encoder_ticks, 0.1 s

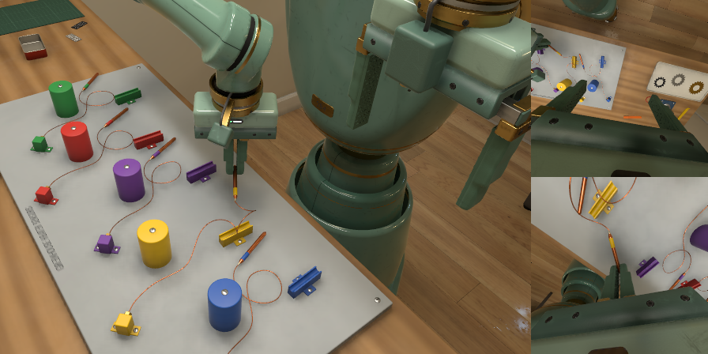R joints 97 -1 -95 92 -127 108 3, 407 70 51, -4 -5 -100, 83 -56 0, 5. L joints 2 133 19 111 160 -95 57, 421 346 282, 0 0 -100, 0 100 0, 110. Torso joints 246. Camera 707 499 521, -47 -55 -69, -79 60 6
3150,2037,973,3099,600,3272,2084,5,2070,3565,2259,3315,3871,968,2698,110,246

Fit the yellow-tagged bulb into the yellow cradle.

3117,1993,1001,3065,566,3310,2280,0,2070,3564,2259,3315,3870,968,2698,110,246
